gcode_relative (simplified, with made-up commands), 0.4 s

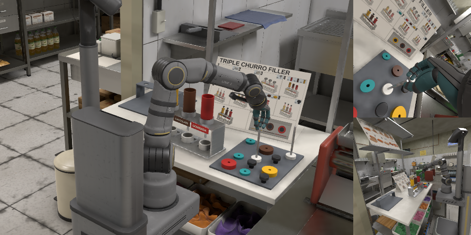R 492 -138 153, 0 1 -100, 99 -14 0, 15, tips 13 26 104, 20 53 105, 5 53 105. Base. Camera -981 -808 890, 74 53 -41, 59 -81 3

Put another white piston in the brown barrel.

G91 G1 X1.0 Y-0.2 Z-7.9 A0.0 B0.0 C0.0 S0.0
M100 (thumb) 0.1 5.6 0.1
M100 (index) 0.1 -7.1 0.1
M100 (middle) 0.0 -6.8 0.1
